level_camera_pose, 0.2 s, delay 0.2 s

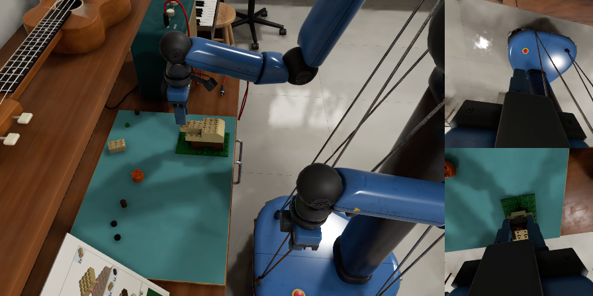R -108 685 714, -1 100 0, 6 0 100, 30. L 169 703 333, 0 100 0, 7 0 100, 0. Base. Camera 1510, 1 76 65, 100 -1 0
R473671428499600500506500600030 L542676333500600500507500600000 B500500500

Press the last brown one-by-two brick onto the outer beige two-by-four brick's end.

R473672428500600500507500600019
